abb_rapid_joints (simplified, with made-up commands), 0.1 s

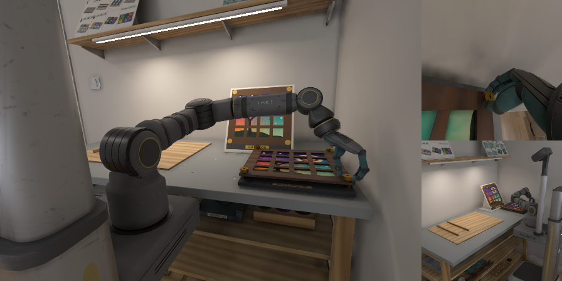R joints 7 78 -92 82 56 63 40, 299 -471 48, 0 -1 -100, -56 -83 0, 18, tips 9 24 104, 18 53 105, 3 56 105. Torso joints 437. Base. Camera -296 -329 273, 91 35 -22, 35 -93 -6
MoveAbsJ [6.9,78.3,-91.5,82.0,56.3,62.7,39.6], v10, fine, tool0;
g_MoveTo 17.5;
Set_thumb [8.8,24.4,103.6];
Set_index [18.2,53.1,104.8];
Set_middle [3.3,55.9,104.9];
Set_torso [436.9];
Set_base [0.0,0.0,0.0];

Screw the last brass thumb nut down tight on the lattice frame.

MoveAbsJ [7.0,78.5,-91.6,81.9,56.1,63.1,40.1], v30, fine, tool0;
g_MoveTo 2.1;
Set_thumb [21.8,45.4,96.6];
Set_index [16.4,41.9,100.8];
Set_middle [3.7,47.3,101.8];
